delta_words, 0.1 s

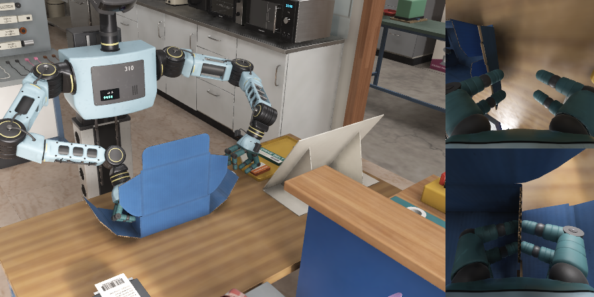R -240 864 1158, 36 78 -51, -82 1 -57, 0, tips 19 -6 107, 19 7 107, -19 6 107, -19 -6 107. L 77 809 1419, -41 87 -28, 72 50 49, 43, tips 19 30 114, 19 -30 114, -19 -30 114, -19 30 114. Base. Camera 890, 2 45 89, 100 -3 0

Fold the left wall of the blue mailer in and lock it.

R left 1 down 7 tipnear 2 tipright 1t500508494i500487489m500486488r500513488 L left 20 down 32 near 13 tipaway 0 close 1t500500501i500500500m500500500r500500500 B500500500
